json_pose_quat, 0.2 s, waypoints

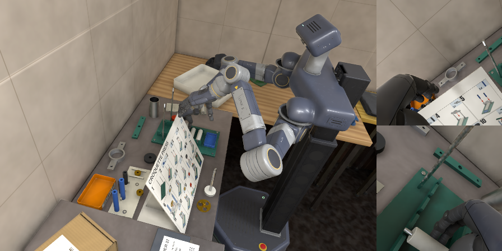R 516 -2 865, -18 0 -98, 98 3 -18, 18, tips 15 29 124, 24 63 125, 6 63 126, -10 43 56, -22 42 51. L 437 229 1142, 0 0 -100, -100 0 0, 96, tips 15 12 123, 21 -106 124, 4 -106 125, -13 -107 122, -28 -104 102. Base. Camera 343 1035 1744, 12 -77 -63, -97 -23 10
{"right": {"position": [0.516, -0.002, 0.865], "rotation": [0.064, -0.695, -0.713, 0.060], "gripper": 0.018, "thumb": [0.015, 0.029, 0.124], "index": [0.024, 0.063, 0.125], "middle": [0.006, 0.063, 0.126], "ring": [-0.010, 0.043, 0.056], "little": [-0.022, 0.042, 0.051]}, "left": {"position": [0.437, 0.229, 1.142], "rotation": [0.001, 0.707, -0.707, -0.001], "gripper": 0.096, "thumb": [0.015, 0.012, 0.123], "index": [0.021, -0.106, 0.124], "middle": [0.004, -0.106, 0.125], "ring": [-0.013, -0.107, 0.122], "little": [-0.028, -0.104, 0.102]}, "base": [0.000, 0.000, 0.000]}

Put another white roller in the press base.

{"right": {"position": [0.516, -0.002, 0.858], "rotation": [0.059, -0.696, -0.713, 0.064], "gripper": 0.003, "thumb": [0.016, 0.043, 0.120], "index": [0.023, 0.057, 0.123], "middle": [0.006, 0.055, 0.122], "little": [-0.021, 0.042, 0.051]}, "left": {"rotation": [0.000, 0.707, -0.707, -0.001]}}
